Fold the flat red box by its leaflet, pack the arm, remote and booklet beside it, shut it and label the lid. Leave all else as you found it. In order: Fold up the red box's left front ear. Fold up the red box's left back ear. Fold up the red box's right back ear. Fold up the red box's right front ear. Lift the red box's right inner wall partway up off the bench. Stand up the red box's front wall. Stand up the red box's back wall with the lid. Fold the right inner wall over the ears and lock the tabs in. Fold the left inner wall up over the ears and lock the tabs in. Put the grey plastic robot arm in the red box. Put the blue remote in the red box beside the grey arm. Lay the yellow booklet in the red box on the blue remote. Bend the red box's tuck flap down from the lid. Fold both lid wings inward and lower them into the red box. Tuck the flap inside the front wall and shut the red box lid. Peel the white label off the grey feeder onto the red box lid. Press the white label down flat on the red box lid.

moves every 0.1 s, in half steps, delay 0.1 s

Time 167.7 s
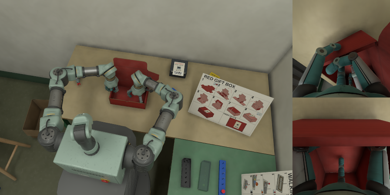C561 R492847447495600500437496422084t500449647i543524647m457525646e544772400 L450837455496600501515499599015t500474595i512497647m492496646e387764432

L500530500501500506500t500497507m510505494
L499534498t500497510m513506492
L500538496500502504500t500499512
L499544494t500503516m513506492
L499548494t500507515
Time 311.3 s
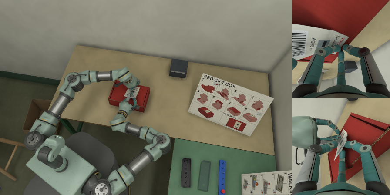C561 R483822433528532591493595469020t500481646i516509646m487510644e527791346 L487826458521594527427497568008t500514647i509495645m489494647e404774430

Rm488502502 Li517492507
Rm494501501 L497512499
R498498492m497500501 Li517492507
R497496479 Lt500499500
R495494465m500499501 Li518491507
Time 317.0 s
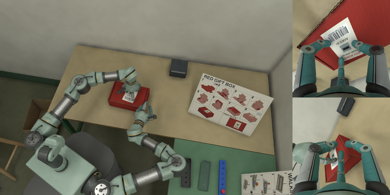C561 R508817415527533591493594468024t500480646i518510647m482510647e543784317 L484827442500600503407499536061t500539646i533481647m467481647e415771423

L497508497
L497508499500498500500
L497508499500496500500
L499506498500492500500
L501506497500490500500
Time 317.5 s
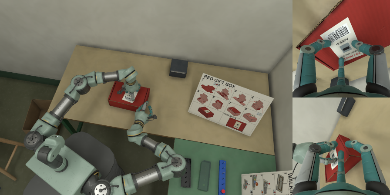C561 R508817415527533591493595468024t500480646i518510647m482510647e543784317 L484827442501600503407500536061t500539646i534481646m467481646e415772424

L503506497500486500500
L503506497500486500500
L503506497500486500500i499497501m499499501
L503506497498486501500
L503506497498488501500t500499500m498499501
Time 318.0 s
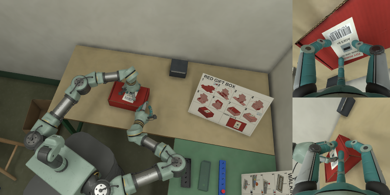C561 R508817415527533591493594468024t500480646i518510647m482510647e543784317 L485827442501600503404500528060t500539646i534483646m468481646e416772423

Li500496501
L499506498501496502500m497498501
hold
hold
L497498499500500500500i501496501m496497501
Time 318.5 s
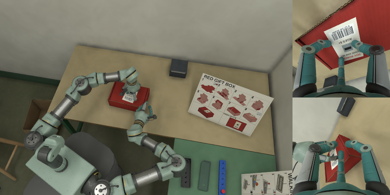C561 R508817415527533591493594468024t500480646i518510647m482510647e543784317 L485827442501600503403500522059t500538646i532482646m468482646e417772422

L497488499500504500500
L491486500503516497500m496497501
L485488500505526496500i501500500m499499500
L483498501505524496500i500502499m501501499
L487508501504516498500m502501499
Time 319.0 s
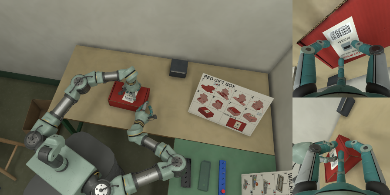C561 R508817415527533590493594468024t500480646i518510647m482510647e543784317 L484826442502600504405501532063t500538646i533478647m465479647e415771424

L492518502502508499500
L496520500i500501500
L496516500
Lt500501500i501501501
hold
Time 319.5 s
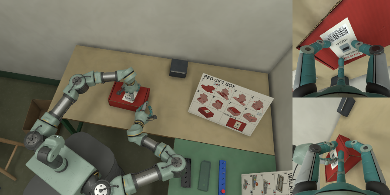C561 R508817415527533591493595468024t500480646i518510647m482510647e543784317 L484827442503600505407501537061t500538646i532480646m466480646e412772425

hold
R514482496t500491500i507504500m493504500 L496490500t500508500i508498501m495497500
R531466490t500486500i511506500m489507500 L495464498t500510501i510497501
R546450486t500488500 L488438497i511497501
R548444480 L475420489500502500500t500502500i503498500
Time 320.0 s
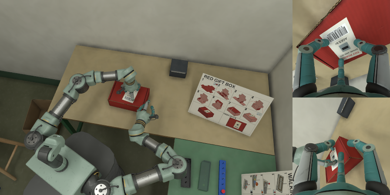C561 R511814415527533590493594468041t500470646i524514647m475514647e544782315 L483825443503600505407501537074t500546647i539478647m462478646e413771425

R550442479 L445426481t500498500i499500500
R549444482 L419440476498506501500i497500500
R545450484 L397454472496506502500
R538456487 L389460469496508502500
R524470491 L388460467496506502500
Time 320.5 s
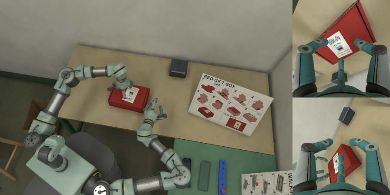C561 R522803411527533591493594468050t500467646i528516647m471517647e546775302 L470811439503600504408501539074t500545647i539477647m461477646e401762428

L388460467497508503500
L388460467497508503500
L388462467495508504500
L390462467495508504500
L396462469
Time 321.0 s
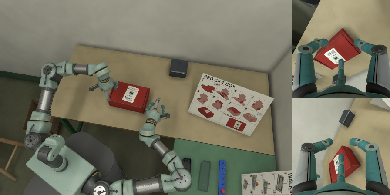C561 R524801410527533591493594468050t500467646i528516647m471517647e547773299 L446804432501600502410500545074t500545647i539477647m461477646e378757433

L410466471496506502500
L428472478
L456484485
R499498498 L477492493499502503500
hold
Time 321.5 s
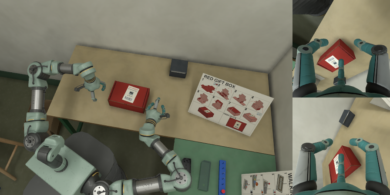C561 R524801410527533591493594468050t500467646i528516647m471517647e547773299 L431798427501600501412500547074t500545647i539477647m461477646e362754433

L497498499
hold
hold
L499498498
hold
R498496496
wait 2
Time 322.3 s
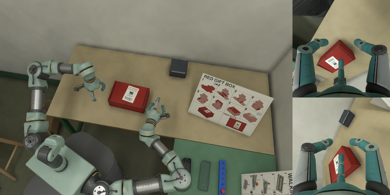C561 R524801410527533590493594468050t500467646i528516647m471517647e547773299 L430798427500600500412499548074t500545647i539477647m461477646e362753433

hold
hold
hold
hold
hold
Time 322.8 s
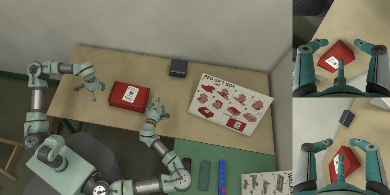C561 R524801410527533590493594468050t500467646i528516647m471517647e547773298 L430798427500600500412500548074t500545647i539477647m461477646e362753433

hold
hold
hold
hold
hold
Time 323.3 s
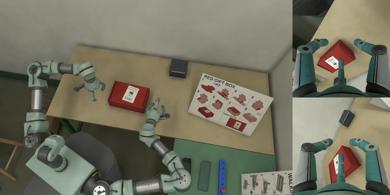C561 R524801410527533590493594468050t500467646i528516647m471517647e547773298 L430798427500600500412499548074t500545647i539477647m461477646e362753433

done
